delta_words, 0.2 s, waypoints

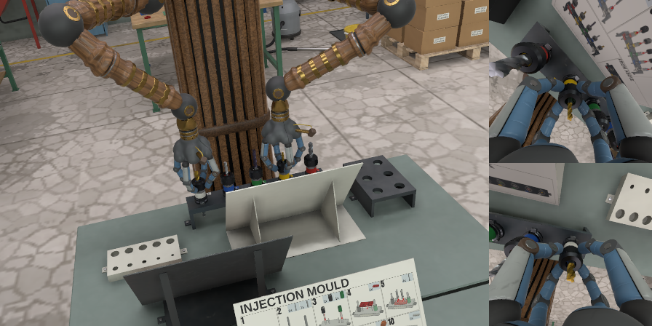R -245 903 1350, 1 100 1, -94 0 34, 47, tips 0 -33 178, 33 0 179, 0 33 179, -33 0 179. L 46 905 1420, 0 100 -1, 30 -1 -95, 41, tips 0 30 178, 31 1 177, 0 -31 178, -30 1 178. Base. Camera 1884, -5 53 85, 100 10 0

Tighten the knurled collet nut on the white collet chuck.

R down 1 away 1 cw 21 close 3t500500499i497500499m500498499r502500499 L right 0 cw 27 close 15t500488495i484498492m499519491r518497492 B500500500
